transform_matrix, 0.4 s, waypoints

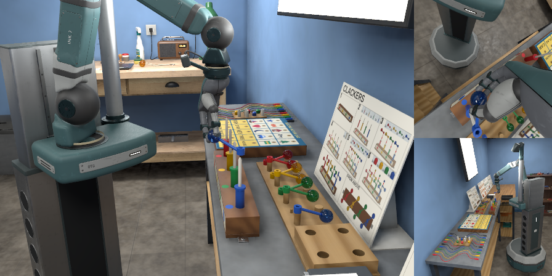R 399 180 229, 52 -28 -81, -74 33 -59, 26, tips 15 25 124, 24 65 126, 6 66 125. Base. Camera 1101 -461 541, -71 63 -32, 67 74 -2
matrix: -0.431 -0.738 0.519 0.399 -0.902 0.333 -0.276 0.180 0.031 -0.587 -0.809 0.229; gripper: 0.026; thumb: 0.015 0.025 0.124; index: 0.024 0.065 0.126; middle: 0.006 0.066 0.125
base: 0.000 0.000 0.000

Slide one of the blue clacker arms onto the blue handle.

matrix: -0.312 -0.779 0.545 0.402 -0.950 0.235 -0.208 0.170 0.034 -0.582 -0.812 0.226; gripper: 0.011; thumb: 0.019 0.053 0.115; index: 0.022 0.051 0.121; middle: 0.006 0.053 0.120
